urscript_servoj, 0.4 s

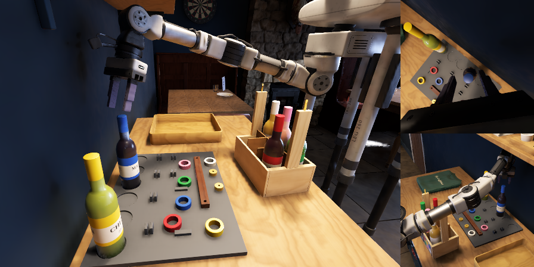R joints 13 106 -90 43 108 -81 -17, 961 165 274, 25 27 -93, 74 -67 0, 52. Torso joints 683. Base. Camera 845 729 427, -17 -90 -40, -98 18 2
servoj([0.2295, 1.8505, -1.5784, 0.7430, 1.8790, -1.4057, -0.3026])
rq_move(134)
set_torso([0.683])
set_base([0.000, 0.000, 0.0000])

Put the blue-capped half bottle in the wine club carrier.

servoj([0.2450, 1.8338, -1.5780, 0.7774, 1.8680, -1.3850, -0.2900])
